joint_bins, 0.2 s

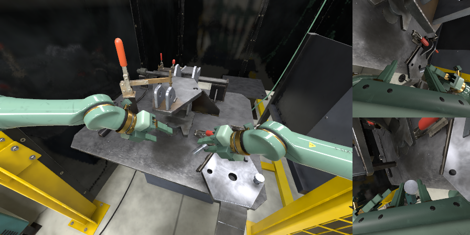R joints 88 36 -92 114 -124 46 81, 486 16 173, 25 69 -68, -6 -69 -72, 31. L joints 99 71 -99 134 -124 46 76, 459 171 205, 45 -54 -71, 11 -75 65, 71. Torso joints 271. Base. Head 17 41. Camera 175 25 563, 72 22 -66, 30 -95 0

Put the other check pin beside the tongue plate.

134 131 117 131 124 123 95 0 128 128 122 129 120 125 91 174 128 128 128 128 128 128
